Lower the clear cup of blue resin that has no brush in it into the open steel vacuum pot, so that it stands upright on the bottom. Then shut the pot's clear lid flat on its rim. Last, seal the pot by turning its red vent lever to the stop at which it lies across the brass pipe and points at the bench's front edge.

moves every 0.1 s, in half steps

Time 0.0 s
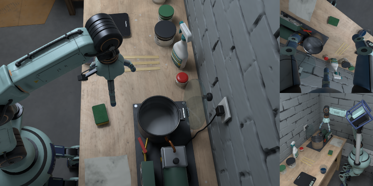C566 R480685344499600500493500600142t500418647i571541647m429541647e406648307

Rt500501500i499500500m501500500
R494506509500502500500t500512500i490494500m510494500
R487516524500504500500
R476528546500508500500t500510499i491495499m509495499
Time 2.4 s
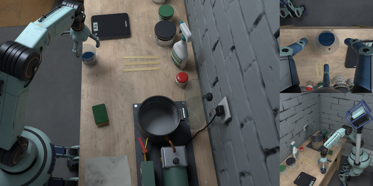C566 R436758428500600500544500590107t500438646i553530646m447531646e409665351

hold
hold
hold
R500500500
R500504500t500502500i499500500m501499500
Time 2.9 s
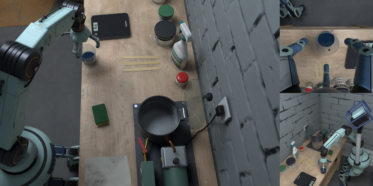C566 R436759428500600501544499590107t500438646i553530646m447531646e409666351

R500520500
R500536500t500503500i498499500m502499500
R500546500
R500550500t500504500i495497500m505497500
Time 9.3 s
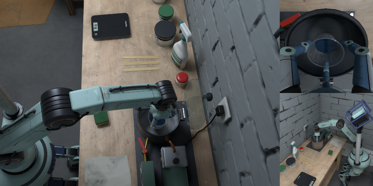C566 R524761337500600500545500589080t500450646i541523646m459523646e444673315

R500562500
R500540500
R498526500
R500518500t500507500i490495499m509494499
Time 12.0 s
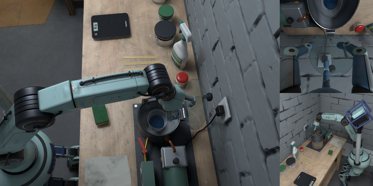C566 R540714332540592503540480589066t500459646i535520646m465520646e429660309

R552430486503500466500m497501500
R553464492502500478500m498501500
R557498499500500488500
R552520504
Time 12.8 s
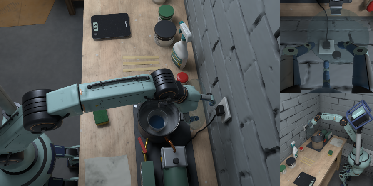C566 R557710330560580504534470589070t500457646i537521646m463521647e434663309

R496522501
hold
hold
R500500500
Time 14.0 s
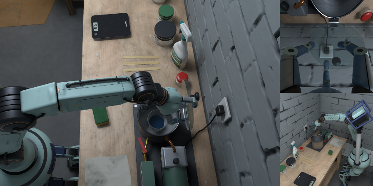C566 R541712329561579504534470589070t500457646i537521646m462522647e419653306

R429516496
R427526496500500502500
R429536496498500508500
R435546497500500512500
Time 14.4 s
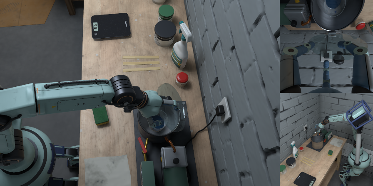C566 R525717328559580504535470589071t500456647i538521646m463521647e406648304

R442552496500500510500t500501500i499501500
R445560497500500510500
R452564496500500510500
R460568498500500510500i498502500
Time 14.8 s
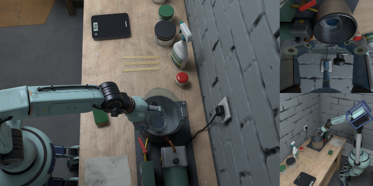C566 R513729327554584504536473589071t500457647i538520646m463521647e401646302

R467568500500500508500
R474560499
R480546500499500504500i497502500
R482534498
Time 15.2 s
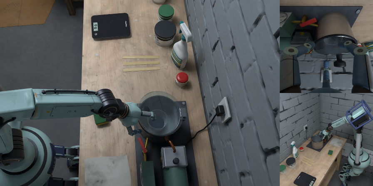C566 R507743327551586503537475589071t500457647i538521647m463521647e402647303

R484528499
R488520500502500498500i497501500
R490514500
R492512500500500498500i497500500
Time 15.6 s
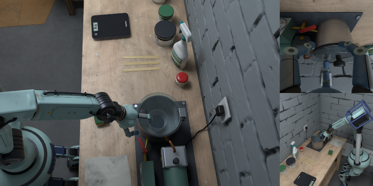C566 R504749327551586504537474589071t500457647i538522647m463521647e403647303

R494512501
R496510501500502498500
R494510499501502496500i496500499
R496508499
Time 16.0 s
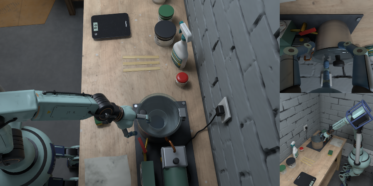C566 R502751327552585503537474589070t500457647i537522647m463521647e403647303

Ri500499500
Ri502500500
Ri502500500
R498500498
R487494485500500502500
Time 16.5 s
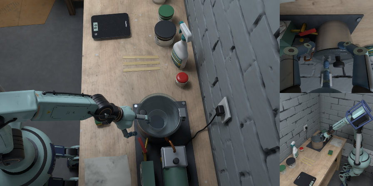C566 R502752327553585503537473589070t500457647i537522646m463521647e402647303

R471490470499500504500
R462492458500500508500
R461502451500500510500
R482530458498500508500
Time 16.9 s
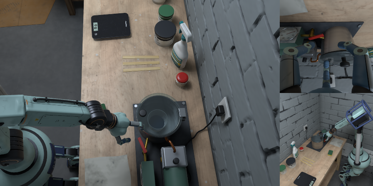C566 R494751318549587503538475589070t500457647i537522646m463521647e395645301

R503560466498500508500
R518574473498500508500
R522576480498500508500
R524568491498500508500
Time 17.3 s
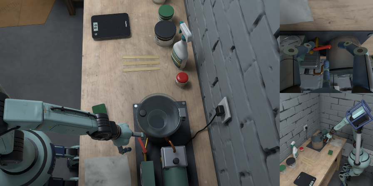C566 R496763313544590503539478589070t500457647i537522646m463521647e408648302

R522556500501500506500
R514546503
R502536500
R486520499500500502500
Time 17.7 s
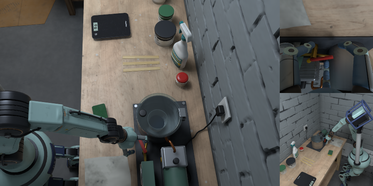C566 R500776312541591503540479589070t500457647i537522646m463521647e418653303

R475508501499500506500
R467500500498500510500
R464496497499500514500
R463494491499500516500m505498499
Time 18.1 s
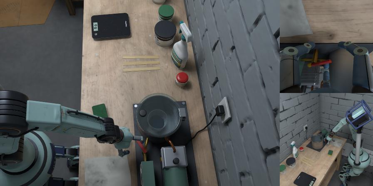C566 R493777312534594502541483589074t500457647i537522646m458524647e416652303

R469494483499500514500m506497499
R472496476500500510500m506496499
R479498471499500506500m506495499
R485498474499500504500m506494499
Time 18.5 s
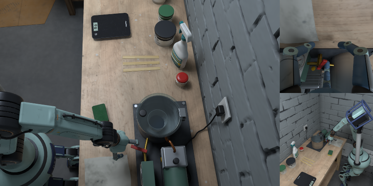C566 R487776307527596502542486590072t500457647i537522646m461525647e413650301

R490500478m505493499
R496500479m504493499
R500500482500502500500
R500500488
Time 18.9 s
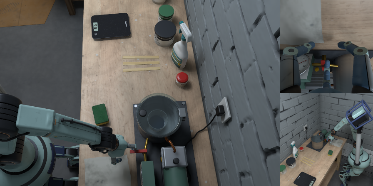C566 R486776303526597502542487590069t500457647i537522646m465523646e413650300

Rm500493500
hold
Rm499492500
R500498500m498492500
R495492513m497491500
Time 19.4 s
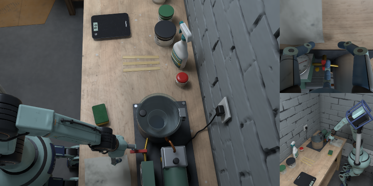C566 R486776303526597502542487590069t500457647i537522646m466523646e413650300

R485484525t500494500i505502500m491494500
R468472528t500482500i515508500m479503500
R452460525t500470500i525514500m473516500
R437442518t500470500i529517500m471522500
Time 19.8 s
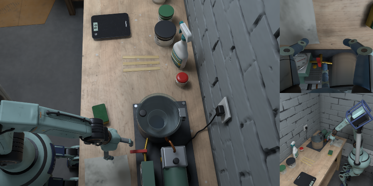C566 R479770308526597502543487589102t500439647i550529647m447524647e403647301

R430428514t500479499m481517499
R436418512t500491500m491509499
R452418507t500496500
R467430503
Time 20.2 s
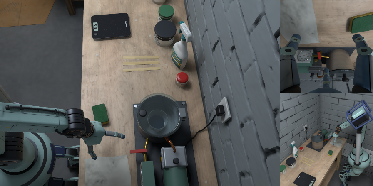C566 R465751311527596502543487589142t500418647i571541647m429541646e379643298

R479448504
R491474502
R498492500
hold
